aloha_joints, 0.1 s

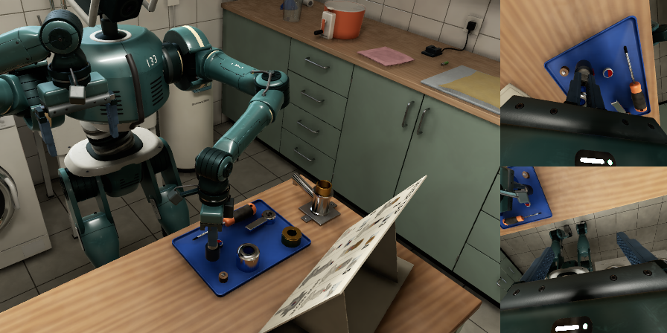R joints 126 51 -89 111 -57 108 -114, 351 -207 366, 0 0 -100, 0 -100 0, 110. L joints 92 11 -100 79 -86 80 -62, 489 -1 95, 0 -2 -100, -77 64 -1, 10. Torso joints 409. Base. Camera 1101 -419 821, -63 53 -57, 62 78 5
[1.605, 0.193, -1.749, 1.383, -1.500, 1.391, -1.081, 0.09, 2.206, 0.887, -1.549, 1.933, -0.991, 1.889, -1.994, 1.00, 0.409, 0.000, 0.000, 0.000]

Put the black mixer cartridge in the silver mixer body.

[1.672, 0.329, -1.717, 1.480, -1.451, 1.450, -1.025, 0.00, 2.206, 0.887, -1.548, 1.933, -0.991, 1.889, -1.994, 1.00, 0.409, 0.000, 0.000, 0.000]
